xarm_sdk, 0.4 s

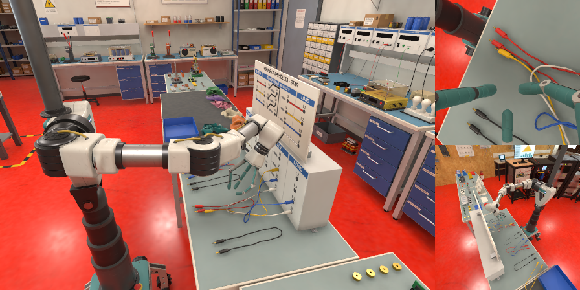R 578 -97 950, -49 6 -87, 86 -12 -50, 34, tips 0 -23 199, 21 11 199, -20 12 199. Base. Camera 283 -884 1619, 24 85 -48, 96 -28 -1
arm.set_servo_cartesian([578.3, -97.5, 950.2, -150.1, 0.2, 82.4])
arm.set_gripper_position(165)
arm.move_thumb(0.0, -23.0, 199.0)
arm.move_index(20.7, 11.4, 199.2)
arm.move_middle(-20.3, 11.6, 199.0)
base.move(0.0, 0.0, 0.0)

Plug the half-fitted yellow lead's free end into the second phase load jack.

arm.set_servo_cartesian([534.7, -73.4, 906.7, -146.0, 0.4, 84.6])
arm.set_gripper_position(64)
arm.move_thumb(0.0, -12.2, 196.3)
arm.move_index(6.1, 3.7, 194.4)
arm.move_middle(-7.4, 4.1, 195.6)
